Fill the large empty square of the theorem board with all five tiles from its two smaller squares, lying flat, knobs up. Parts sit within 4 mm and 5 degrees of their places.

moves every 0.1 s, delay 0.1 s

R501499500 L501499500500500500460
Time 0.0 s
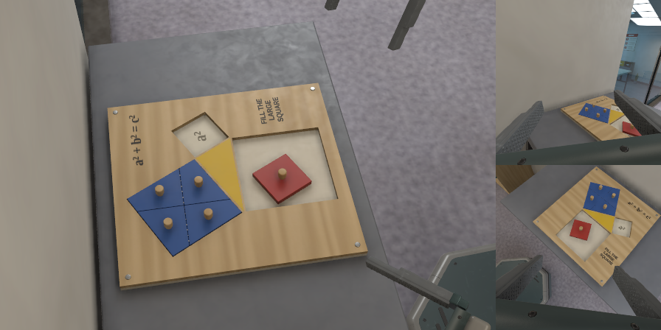C553 R551719487470590468429502571128e606659585 L535727363417507555552473581128e659732275

L499500502500500500460
L496502506500500500460
L489506513498500499460
L481510520497500498460
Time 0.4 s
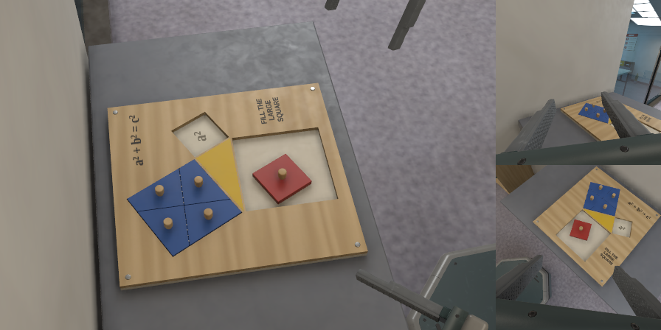C553 R551719487470590468429502571128e606658585 L534727364417508555552473581053e656734276

L471516528494500497483
L464521536493500496500
L459525542491500495500e438521530
L457526544490501494500e436519534
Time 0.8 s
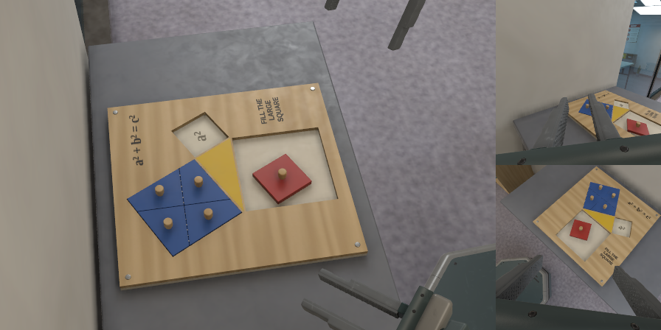C553 R550719487470590469429501571128e606658585 L522734375418515555551477583036e640741283

L457527545490501494500e437515537
L457528544490501494500e439511539
L458529544490500494500
L458529543490500494500
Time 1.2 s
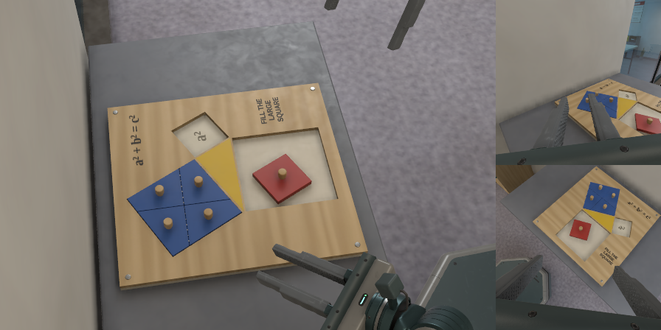C553 R550719487470590468429501571128e606658585 L507744390420527553551484585036e620745296

L458530542490500494500
L458531542490500494500
L458532541489500494500e451498548
L458532541489500494500
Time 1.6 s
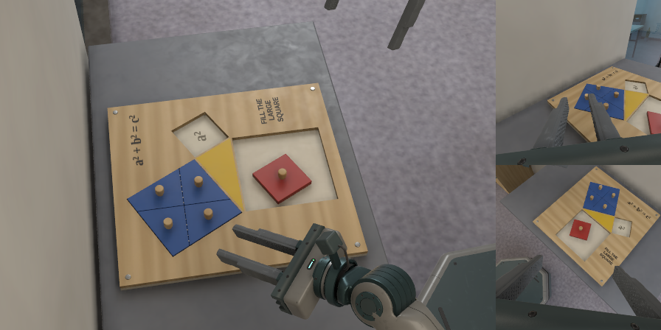C553 R550719487470590468429502571128e606658585 L492755405422538550550490586036e602745311

L459532541490500494500
L459532540490500494500
L463530537491500495500
L467526532493500496500
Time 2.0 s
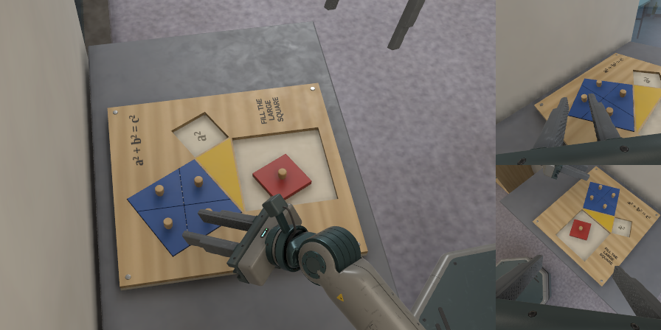C553 R550719487470590468429502571128e606658585 L478766419425549545550497586036e588743328

L475520524495500497500
L483514517e486498530
L490507509
hold
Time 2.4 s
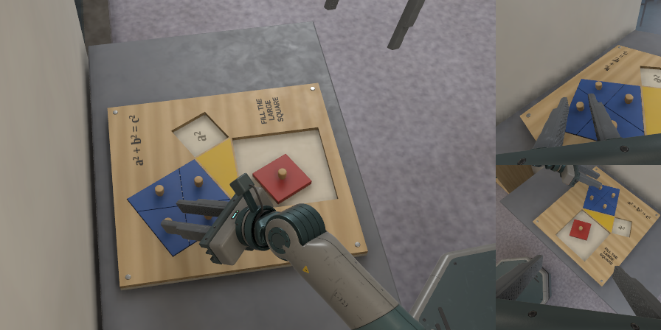C553 R550719487470590468429502571128e606658585 L471772426427553543551500586036e582741338

hold
L501499499
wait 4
L502498499
hold
L502498499
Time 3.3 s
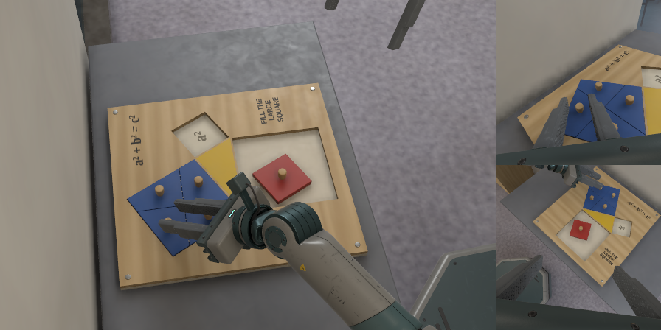C553 R550719487470590468429502571128e606658585 L470772426427553543550500586036e582741339

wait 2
L498505501
L494513503
L491519506
L490519506e494500516
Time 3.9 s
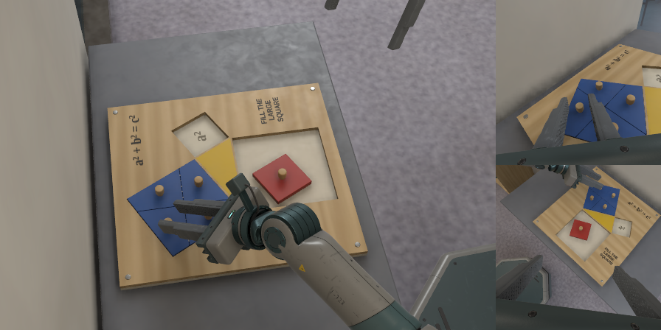C553 R551719487470590468429502571128e606658585 L469774427427553543550500586036e581742341

L493513504e495498511
Le496497506
hold
L501499500499500500500
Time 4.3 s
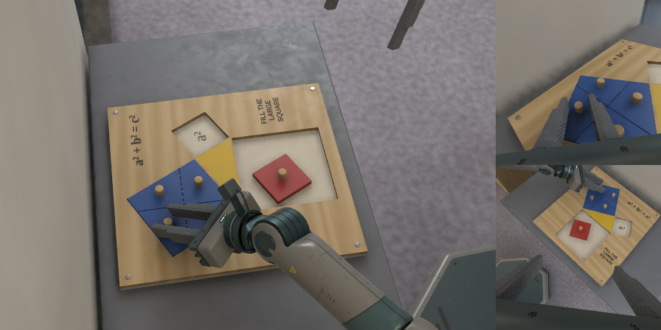C553 R550719487470590468429502571128e606658585 L466779428427553543550500586036e580741343

hold
L501499500
L502499499500500500464
hold
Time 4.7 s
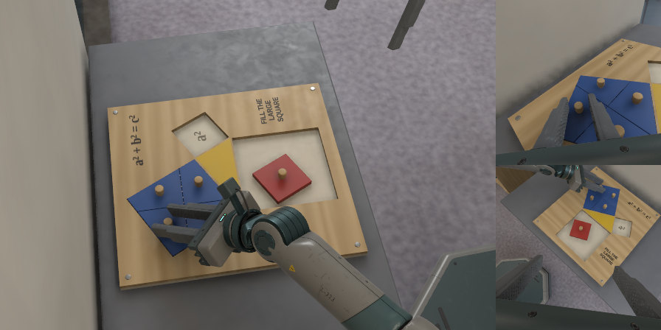C553 R550719487470590468429502571128e606658585 L466779429427553542550500586036e580741344

hold
hold
L501496500
L501491499
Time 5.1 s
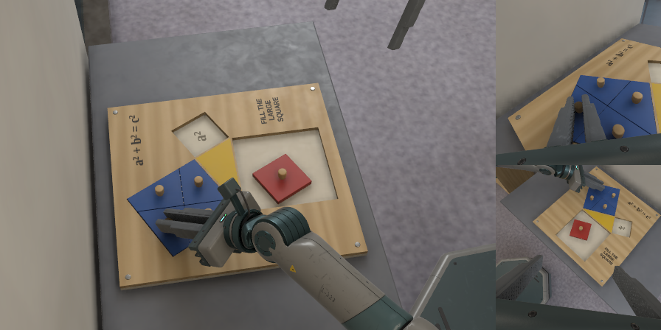C553 R550719487470590468429502571128e606658585 L466779428427553542550500586014e580741344

L504482501
L508471504
L519469513
L533474523
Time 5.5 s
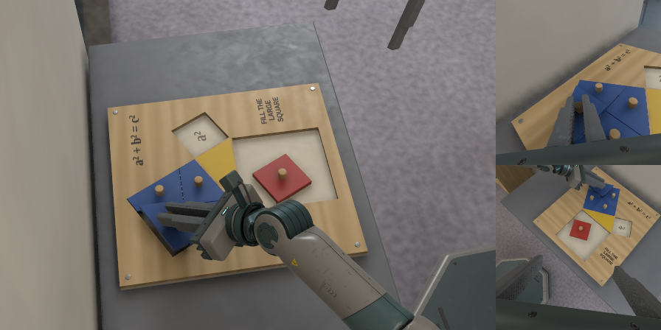C553 R550719487470590468429502571128e606658585 L470770431427553542550500586014e579739342

L546485533
L554493538e510524510
L556497540e511527514
L557498540e511527518
